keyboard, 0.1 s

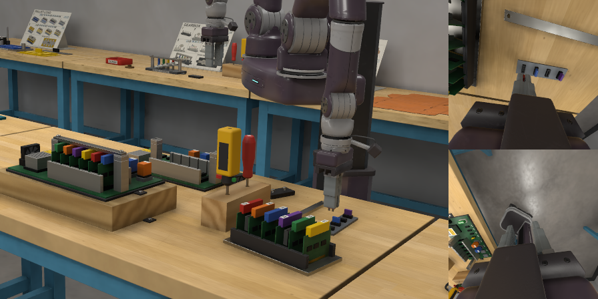R -24 286 2371, 0 100 0, 60 0 80, 40. L 263 482 1478, 1 100 -1, 56 1 83, 4. Base. Camera 1415, 1 24 97, 100 -4 0

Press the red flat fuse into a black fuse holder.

L> a3 r27 w1 x4
